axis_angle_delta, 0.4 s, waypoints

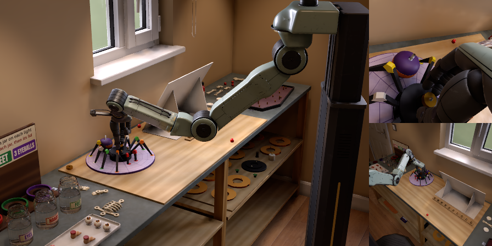R 738 -110 87, 0 -1 -100, 9 -100 1, 31, tips 20 31 148, 30 81 150, 8 82 150, -13 49 80. Base. Camera 281 1857 979, 9 -92 -37, -100 -10 1

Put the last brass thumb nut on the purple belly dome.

position: 1.9 1.2 3.0; rotation: 0.00 -0.01 1.00 6.0; gripper: 3.4; thumb: 0.0 -0.2 0.0; index: 0.0 0.2 0.0; middle: 0.0 0.1 0.0; ring: 0.0 0.0 -0.1
base: 0.0 0.0 0.0
